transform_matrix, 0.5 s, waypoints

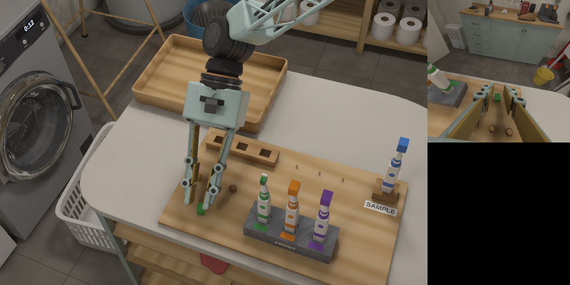R 943 247 956, -5 71 -71, 100 6 0, 30. Camera 629 723 1839, 30 -55 -78, -91 -40 -8
matrix: -0.040 0.998 -0.045 0.943 0.706 0.060 0.705 0.247 0.707 -0.004 -0.707 0.956; gripper: 0.030

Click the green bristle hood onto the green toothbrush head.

matrix: -0.040 0.998 -0.039 0.944 0.710 0.056 0.702 0.246 0.703 0.000 -0.711 0.927
